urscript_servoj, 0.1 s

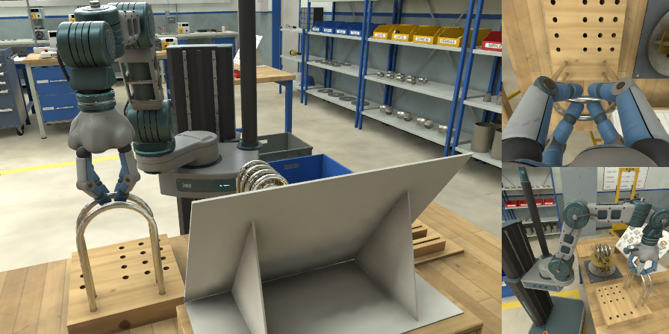R joints 33 -36 14 86 0 80 -64, 586 -69 247, 0 0 -100, 40 92 0, 16, tips 0 -18 156, 18 0 157, 0 16 157, -16 0 156. Torso joints 579. Base. Camera 1240 204 561, -93 -3 -37, -2 100 -2
servoj([0.5706, -0.6254, 0.2456, 1.5024, 0.0011, 1.3932, -1.1083])
rq_move(230)
set_thumb([0.000, -0.018, 0.156])
set_index([0.018, 0.000, 0.157])
set_middle([0.000, 0.016, 0.157])
set_ring([-0.016, 0.000, 0.156])
set_torso([0.579])
set_base([0.000, 0.000, 0.0000])

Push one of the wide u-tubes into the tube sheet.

servoj([0.5690, -0.6270, 0.2422, 1.4996, 0.0112, 1.3980, -1.1149])
rq_move(255)
set_thumb([0.000, -0.001, 0.147])
set_index([-0.011, 0.000, 0.139])
set_middle([0.000, -0.012, 0.139])
set_ring([0.010, 0.000, 0.139])
set_base([0.000, 0.000, -0.0001])
